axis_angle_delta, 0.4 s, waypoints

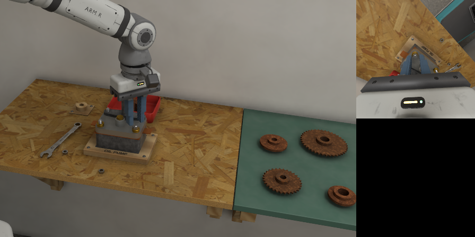R 459 -258 117, -1 0 -100, -81 59 0, 20. Camera -359 -632 685, 81 26 -53, 34 -94 6

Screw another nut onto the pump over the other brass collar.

position: -1.3 0.7 0.2; rotation: 0.00 0.00 1.00 45.0; gripper: 2.3
